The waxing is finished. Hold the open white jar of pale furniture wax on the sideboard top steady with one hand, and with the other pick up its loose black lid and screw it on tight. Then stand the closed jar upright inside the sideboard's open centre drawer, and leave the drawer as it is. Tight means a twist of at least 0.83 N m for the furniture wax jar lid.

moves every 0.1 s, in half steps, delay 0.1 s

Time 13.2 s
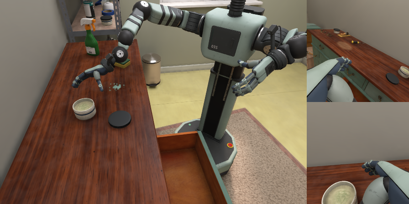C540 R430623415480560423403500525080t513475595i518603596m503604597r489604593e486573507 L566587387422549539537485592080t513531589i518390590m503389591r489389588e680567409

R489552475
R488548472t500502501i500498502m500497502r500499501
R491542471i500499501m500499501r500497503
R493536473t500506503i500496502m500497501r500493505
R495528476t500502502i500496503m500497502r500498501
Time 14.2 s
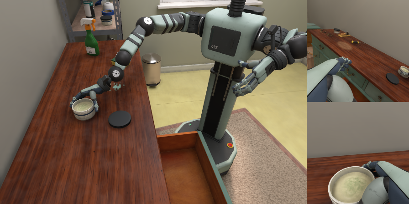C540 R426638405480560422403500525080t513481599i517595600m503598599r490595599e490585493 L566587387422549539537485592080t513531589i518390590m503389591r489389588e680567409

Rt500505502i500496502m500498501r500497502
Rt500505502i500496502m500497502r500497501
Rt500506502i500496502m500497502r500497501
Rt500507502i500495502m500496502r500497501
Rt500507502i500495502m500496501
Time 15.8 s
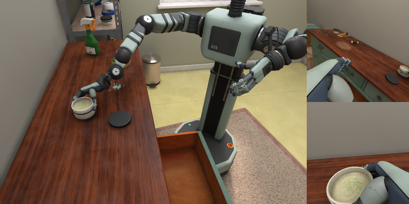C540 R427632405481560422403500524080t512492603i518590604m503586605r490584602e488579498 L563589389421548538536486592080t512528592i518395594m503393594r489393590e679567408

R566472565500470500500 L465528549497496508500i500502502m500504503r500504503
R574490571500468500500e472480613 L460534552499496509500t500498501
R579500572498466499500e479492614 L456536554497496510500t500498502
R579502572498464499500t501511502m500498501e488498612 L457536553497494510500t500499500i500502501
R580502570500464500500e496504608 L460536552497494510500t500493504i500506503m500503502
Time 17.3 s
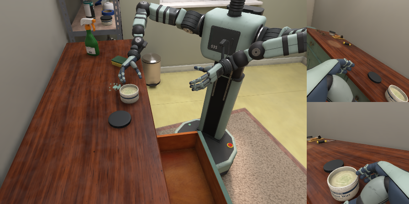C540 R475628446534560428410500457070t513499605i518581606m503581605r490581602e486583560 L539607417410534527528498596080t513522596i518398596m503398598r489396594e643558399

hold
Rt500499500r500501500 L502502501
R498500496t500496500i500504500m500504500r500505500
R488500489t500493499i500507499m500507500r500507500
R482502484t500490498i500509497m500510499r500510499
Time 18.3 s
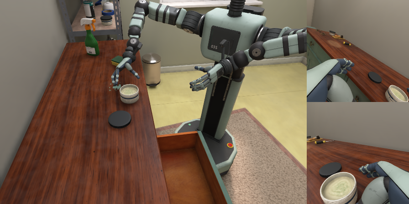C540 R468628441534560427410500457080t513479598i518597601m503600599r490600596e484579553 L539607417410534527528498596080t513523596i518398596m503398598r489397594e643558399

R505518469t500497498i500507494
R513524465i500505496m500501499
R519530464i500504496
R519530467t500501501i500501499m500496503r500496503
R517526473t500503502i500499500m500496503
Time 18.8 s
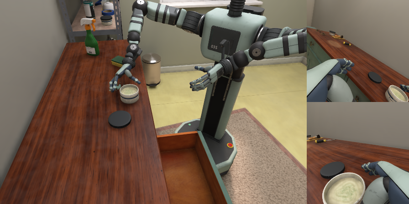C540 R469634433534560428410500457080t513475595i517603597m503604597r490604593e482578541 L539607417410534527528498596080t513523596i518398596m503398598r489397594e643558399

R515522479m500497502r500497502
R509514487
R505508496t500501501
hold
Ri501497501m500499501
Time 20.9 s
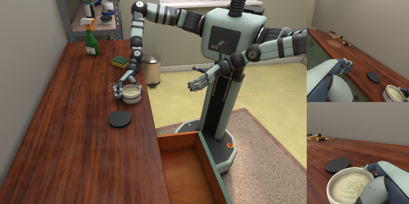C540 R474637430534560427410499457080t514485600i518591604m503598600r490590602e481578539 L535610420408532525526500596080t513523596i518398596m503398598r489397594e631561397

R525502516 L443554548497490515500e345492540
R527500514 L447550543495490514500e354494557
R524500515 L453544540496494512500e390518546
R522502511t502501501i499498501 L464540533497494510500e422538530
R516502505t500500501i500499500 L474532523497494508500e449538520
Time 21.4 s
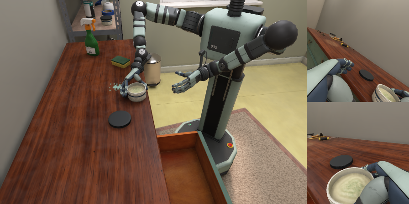C540 R479637434534560427410499457080t514485600i518590604m503598600r490590602e482579542 L520622431404521517518506598080t513523596i518398596m503398598r489397594e597564409

Rt500499500i500501500 L481522516498496506500
Rm500501499r500501500 L490512510
R503500500t499499499i500501500m500502499r500502499 L498506506
Rt500499499r500502499
Rt500497498i500503498m500504497r500504498
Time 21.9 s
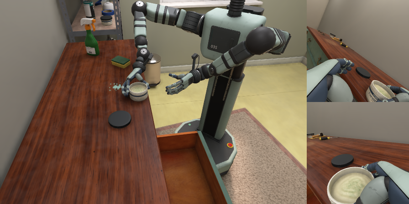C540 R481638434534560427410499457080t514484600i518593603m503599599r490591602e482579542 L516625434403518514516508598080t513523596i518398596m503398598r489397594e591568412

Rt505493496i499506495m500505497r500507496
Rt499493496i500509494m500503498r500508495
Ri500507496m500501500r500507495 L506502499
R503500500t497499499i500503498m500499501r500505497
Rm500498502
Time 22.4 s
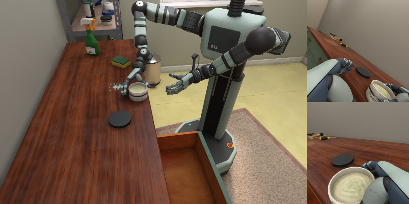C540 R481637434534560427410500457080t513476595i518601597m503603597r490600596e482579542 L516625434403518514516508598080t513523596i518398596m503398598r489397594e591568412

Rt500501501 L504502501
hold
Rt500501501
R503490502
R501470506
R498444506502498501500
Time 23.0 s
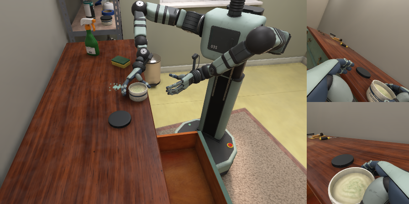C540 R481636434534560428410500457080t512478597i518601597m503602598r490602595e482578544 L516625434403518514516508598080t513523596i518398596m503398598r489397594e591568412

R495424506503496502500 L504502501
R492428494506492509500
R489454475513486517500
R488482459519480521500
R488498452519478521500
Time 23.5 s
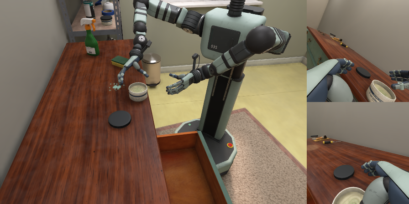C540 R478621432535567435414496450080t512478597i518601597m503601598r490602595e484568541 L517625435403518514516508598080t513523596i518398596m503398598r489397594e591568412

R488504452518478523500
R489506455518478523500e505478435
R490506456518478523500
R490506456518478523500
R491506454518478523500 L496508505499500502500
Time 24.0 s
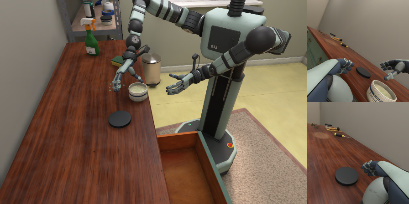C540 R474622420531584455427490432080t512478597i518601597m503601598r490602595e486562523 L517625434403518514516508598080t513523596i518398596m503398598r489397594e591568412

R491506454518478523500 L486516509498498503500
R491506454516478522500 L471524513498496506500
R489506455516478522500 L457528511498496506500
R489508455518478523500 L450526504499496504500
R491506454518478523500 L453522493
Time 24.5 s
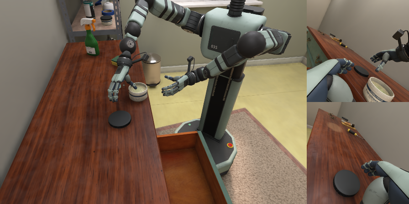C540 R470624409521594473443489418080t512478597i518601597m503601598r490602595e491559508 L510629436402515512513510599080t513523596i518398596m503398598r489397594e585574415

R496506455516480522500 L462518487
R493506458516480522500 L469512488
R494506464515482521500 L479508492
R494506468513484517500 L491504496
R496510475511488513500
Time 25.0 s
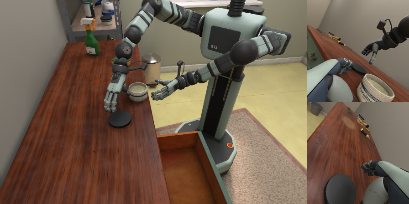C540 R467626397505600492463494407080t512478597i518601597m503601598r490602595e501562487 L499634434402514511512510599080t513523596i518398596m503398598r489397594e582581416

R500520483507492510500 L503500500499500502500
R501520491503496507500
R501512498500498503500
R502504501
hold
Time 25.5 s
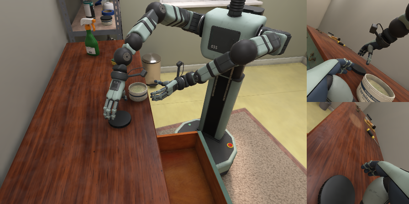C540 R466629394499600497469496405080t512478597i518601597m503601598r490602595e503566483 L499633433402514511512511599080t513523596i518398596m503398598r489397594e582581416

hold
hold
hold
R505500504
hold
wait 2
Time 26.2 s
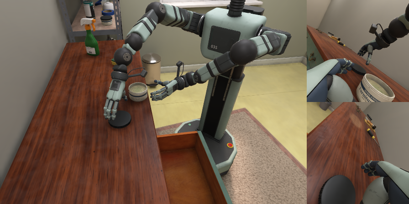C540 R466629394499600497469496405080t512478597i518601597m503601598r490602595e503566483 L499633433402514511512511599080t513523596i518398596m503398598r489397594e582581416

R503520502t500501501i500499501m500499501r500499501 L485514497t500502499i500499499m500498499r500498499
R503538502t500503502i500498501m500498501 L466524493t500502498i500498498m500497498
R502550504t500501501i500499501 L450530494m500498498r500498499
R500546503m500499500r500499500 L446526496
R503540502 L447520501
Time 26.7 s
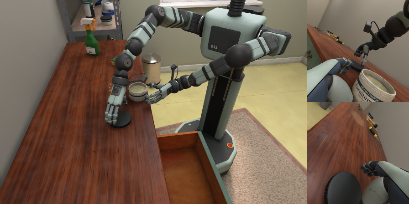C540 R466638394499600497469497405080t512479598i518600598m503600599r490601596e502570482 L490639432402514511512511599080t513526594i518396594m503396596r489395593e579588419

R503528502 L455512504i500501501m500501501r500502501
R505516504 L468510506t500499501i500499500m500499500
L479508505t500494504i500504502m500502501
L490506503t500501500i500501501m500501501
Lt500499500m500501500
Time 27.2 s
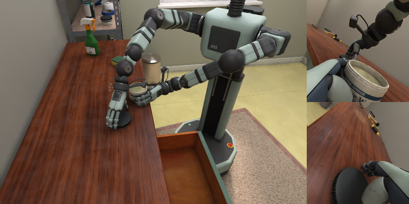C540 R466642394499600496469496405080t512479598i518600598m503600599r490600596e502572482 L481641433402514510512511599080t513523596i518398596m503397597r490397593e576594423

R503502500 Lt500491504i500506503m500504501
Lt501480508i500512505m500507502r499505504
Lt501471510i499517506m500510503
Lt502470507i499516505m500509503r499505504
Lt501475503i500514503m500508502r499505503
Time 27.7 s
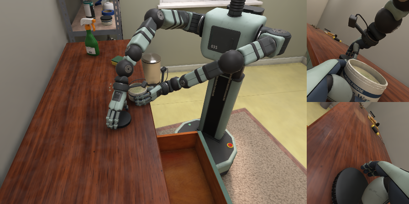C540 R466642394499600497469496405080t512479598i518600598m503600599r490600596e502572481 L481641433402514510512511599080t513504603i517409601m503405599r490398596e576594423

Lt501478501i500517504m500506502r499508504
Lt501479500i500520504m500505502r499509504
Lt501475499i500522505m500506503r499509504
L502504501t501473498i500523505m500507503r498507504
Lt501471498i500524505
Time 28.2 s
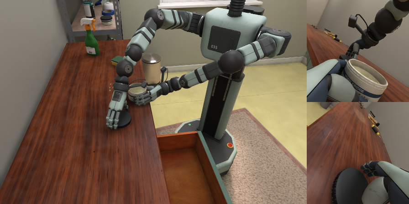C540 R466642394499600497469496405080t512479598i518600598m503600599r490600596e502572481 L481641432402514510512511599076t513500605i517410602m503412602r491404599e576594423

L500504503t501466497i499528505m500510503r498506503
Lt501464497i499528505r498508502
Lt501462497
hold
Lt502460497m500506501r498503501
hold
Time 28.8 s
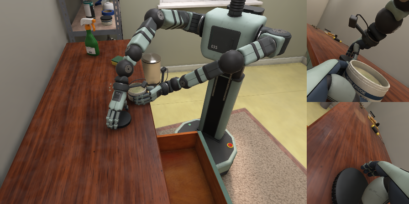C540 R466642394499600497469496405080t512479598i518600598m503600599r490600596e502572481 L481641432401514510512511599077t513503605i517411604m503415605r491408600e576594423

hold
R500500503
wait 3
R502504501t500501500i500498501r500499501 Li500529504r497503501
R502508501t500505502i500496502m500499500
R503512502t500501500i500498501m501500500
R503514502t500504501i500497501m500499500
R502514501t500498500i500501500m500500501
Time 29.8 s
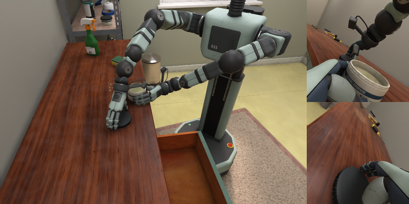C540 R466643394499600497469496405080t512482599i517597599m503599599r490599597e501573481 L481641432401514510512511599077t513503605i518411604m504415605r491408600e576594423

R502500501t501498500 L502502501500500500500
Rt502499500i500502499
Rt500499499
Li499530504r498501500
hold
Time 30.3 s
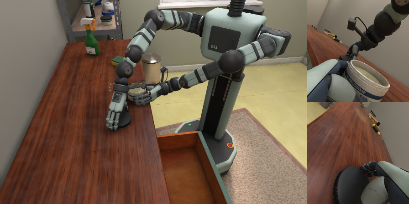C540 R466643394499600497469497405080t513480598i518598599m503599600r490599597e502573481 L481641432401514510511512599077t513503605i518411604m504415605r490408601e576594423

hold
Rm500498501r500499501
R502498501t500504502i500496503m500495503r500495503
Rt500507504i500493504m500492504r500492505 Lt503459496
R503498502t500510505i500490505m500490504r500489504
R503498502t500509505i500489505m500489503r500489502
Ri500490503m500490501r500495501
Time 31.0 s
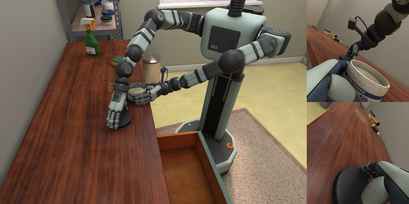C540 R466643394499600497469496405080t513484601i517592602m503592604r490592601e502573481 L481641432401514510511512599077t513503605i518411604m504415605r490408600e576594423

Rt500502501i500501500m500502500r500498500
Rt500508503i500501500m500503500
R503500502t500513504i500499500m500502500
R505486506t500511503i500496501m500498500r500499500
R506468512t500511503i500494502m500496501r500497501
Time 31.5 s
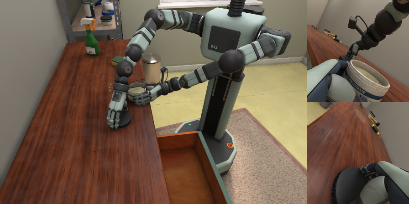C540 R466642395499600497469497405080t513488603i518590604m503591605r490587602e502572482 L481641432401514510512512599077t513503605i518411604m504415605r490408600e576594423

R508442520t499508502i500494502m500495501r500496501
R512428528500498500500 Lt503459496i498531504m500506500r498501500
R517428545500488500500
R524442559500478500500
R527466569500470500500
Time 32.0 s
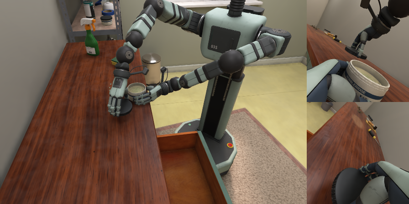C540 R469626402499600496474496403080t513488603i518589604m503589605r489586602e500557493 L481641432401514510512512599077t513503605i517411604m503415605r491408600e576594423

R528490570500466500500
R528500570501464498500
R528502570501462498500
R528500570500462500500
R528502567500464500500
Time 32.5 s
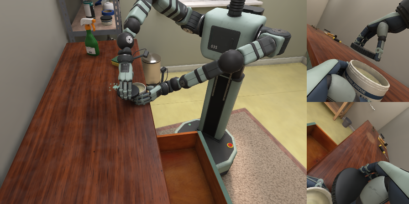C540 R475624421500600496506496400080t513488603i518589604m503589605r489586602e495551511 L481641432402514510512512599077t514503605i517411604m503415605r491408600e576594423

R524502559500470500500e490496545
R519502549502474501500e491500536 L503502500
R514508535503482500500e494502522
R511512523501488498500e497502510
R509510511e499502502
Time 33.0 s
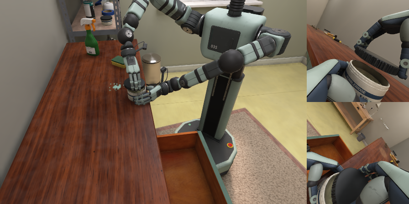C540 R480625433501600497529497404080t513488603i518589604m503589605r489586602e493550520 L481641432402514510512512599077t513503604i517411604m503415605r491408600e576594423

R505504504500498500500
hold
Lt503457496i500532504m500505500r497500500
hold
hold
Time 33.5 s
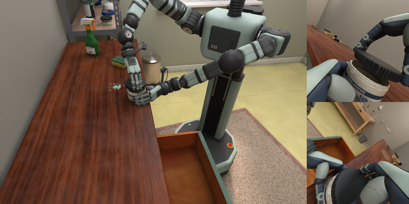C540 R480626434501600497531496405080t513488603i518589604m503589605r489586602e493550520 L481641432402514510512512599077t513503605i518411604m503415605r490408600e576594423

Ri499496502m500497501r501497501 Li499530504
R504502498
hold
R503500500
hold
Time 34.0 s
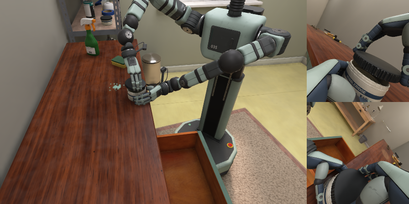C540 R481626434501600497531496405080t512487602i518589604m503589606r490586602e493550520 L481641432402514510512512599077t513503605i518410604m503415605r490407599e576594423

Li499531504r498500500
R504504501
R507506497501500498500
R510510497501500496500
R510510497501500496500
R506510499
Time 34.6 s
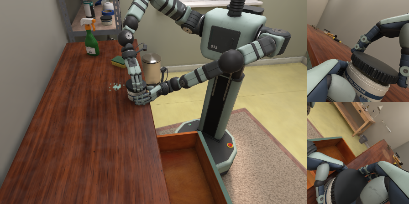C540 R482627434504600497530496405080t512487602i518589604m503589606r490586602e493551519 L481641432402514510512512599077t513503605i518410604m504415605r490407599e576594423

R504510501501500498500
R504510501
R503510500
R501508498
R500506500
